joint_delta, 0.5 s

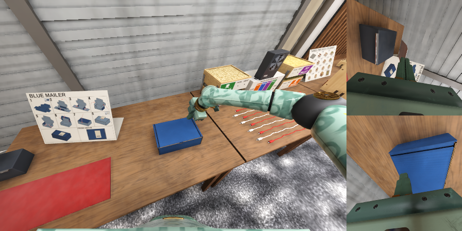R joints 88 27 -104 80 99 -56 -36, 581 -90 142, 27 32 -91, -92 -21 -34, 0. L joints 46 99 -111 69 -78 -54 133, 284 789 170, 87 34 -35, 33 13 94, 0. Torso joints 383. Base. Head 0 46. Camera 131 0 621, 69 0 -72, 0 -100 0

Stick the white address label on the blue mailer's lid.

R500502499502498502501500 L523538509611542530384499 B500500500
